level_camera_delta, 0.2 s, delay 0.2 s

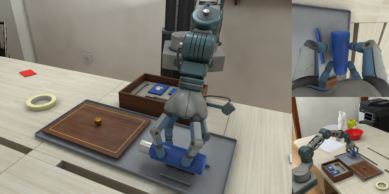R 81 398 463, -18 91 -36, -92 -28 -27, 68, tips 0 -43 156, 44 0 157, 0 44 157, -43 0 157. Base. Camera 465, 0 46 89, 100 -1 0

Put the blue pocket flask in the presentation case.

R501449555500500500485t500518494i470500489m500470489r530500489 B500500500
